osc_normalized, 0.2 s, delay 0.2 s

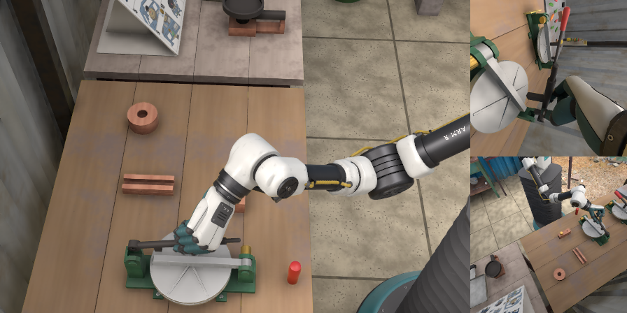R 677 -327 151, 65 -37 -67, 49 87 0, 2, tips 15 33 124, 16 56 126, 6 45 63, -10 43 56, -22 42 51. Base. Camera 827 159 1148, -28 -51 -82, -89 46 1

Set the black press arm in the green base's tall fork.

[0.004, 0.000, -0.012, 0.012, -0.023, 0.020, 0.99, 0.000, 0.000, 0.000, 0.000, 0.000, 0.000, 0.000, 0.000, 0.000, 0.000, 0.000, 0.000, 0.000, 0.000, 0.000, 0.000, 0.000, 0.000]
